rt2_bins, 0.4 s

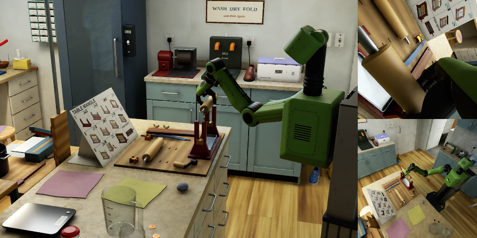R 642 -374 244, -15 -51 -85, 92 23 -30, 36, tips 14 21 124, 23 71 125, 6 73 125, -10 43 56. Base. Camera -319 1422 889, 50 -79 -34, -85 -53 -1

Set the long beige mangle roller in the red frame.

0 134 139 121 129 127 136 199 128 128 128 128 128 128 128 128 128 128 128 128 128 128 128
